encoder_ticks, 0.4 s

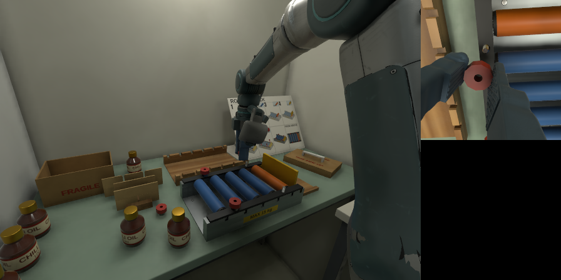R joints 20 19 96 0 66 -88, 523 -179 101, -1 1 -100, -93 37 1, 27. Torso joints 22. Base. Camera 60 212 377, 82 -46 -34, -48 -88 3
2275,2261,3135,2050,2800,1041,27,22,0,0,2048

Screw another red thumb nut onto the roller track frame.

2280,2260,3139,2046,2797,1044,18,22,0,0,2048
